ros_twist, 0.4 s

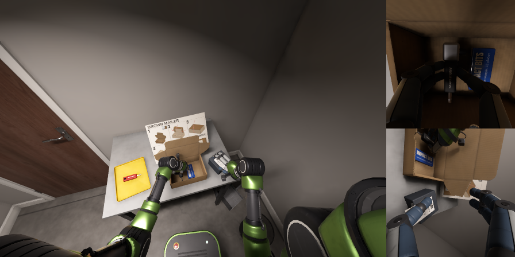R 459 -183 245, 70 44 -56, 47 30 83, 72, tips 0 -45 146, 12 44 146, -12 44 146. L 517 40 47, 20 8 -98, 11 -99 -6, 18, tips 0 18 144, 12 -18 146, -12 -16 146. Base. Camera 111 -8 941, 66 -6 -75, -10 -100 0

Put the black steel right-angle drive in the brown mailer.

right_twist: {linear: {x: 0.000, y: 0.000, z: 0.000}, angular: {x: 0.00, y: 0.00, z: 0.00}}
right_gripper: {position: 0.072}
right_thumb: {thumb_x: 0.000, thumb_y: 0.000, thumb_z: 0.000}
right_index: {index_x: 0.000, index_y: 0.000, index_z: 0.000}
right_middle: {middle_x: 0.000, middle_y: 0.000, middle_z: 0.000}
left_twist: {linear: {x: 0.000, y: -0.001, z: -0.040}, angular: {x: 0.00, y: 0.00, z: 0.00}}
left_gripper: {position: 0.017}
left_thumb: {thumb_x: 0.000, thumb_y: 0.037, thumb_z: 0.013}
left_index: {index_x: 0.000, index_y: -0.032, index_z: 0.010}
left_middle: {middle_x: 0.000, middle_y: -0.032, middle_z: 0.012}
cmd_vel: {linear: {x: 0.000, y: 0.000}, angular: {z: 0.000}}
